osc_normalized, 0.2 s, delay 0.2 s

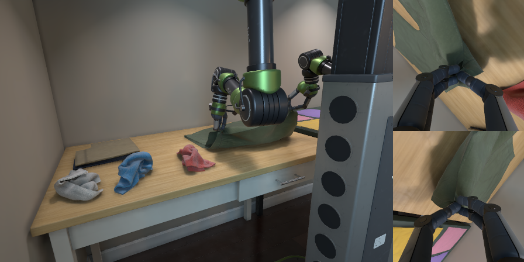R 361 -220 991, 52 24 -82, 51 68 53, 0, tips 0 -5 141, 12 6 144, -12 5 144. L 412 150 931, 45 -27 -85, -51 71 -49, 0, tips 0 6 142, 12 -6 144, -12 -6 144. Base. Camera -447 611 1184, 90 -36 -26, -38 -92 -5

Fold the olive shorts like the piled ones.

[0.001, 0.000, -0.003, 0.000, 0.000, 0.000, 1.00, 0.000, 0.000, 0.000, 0.000, 0.000, 0.000, 0.000, 0.000, 0.000, 0.000, 0.000, 0.000, 0.000, 0.000, 0.000, 1.00, 0.000, 0.000, 0.000, 0.000, 0.000, 0.000, 0.000, 0.000, 0.000, 0.000, 0.000, 0.000]
